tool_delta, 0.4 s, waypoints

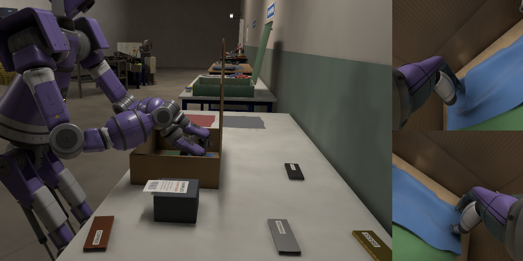R -3 431 1069, 2 100 0, 99 -2 -10, 40, tips 15 19 124, 21 74 125, 4 74 125, -13 75 121. L 35 433 1291, 19 98 10, -98 17 12, 0, tips 21 -44 80, 17 -48 125, 6 -44 75, -10 -40 66. Base. Camera 1251, 0 25 97, 100 -1 0

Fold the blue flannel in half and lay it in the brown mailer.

R500501501499500500499t500500500i500500500m500500500r500500500 L489494503500495501500t500500500i499498501m501500500r500500500 B500500500
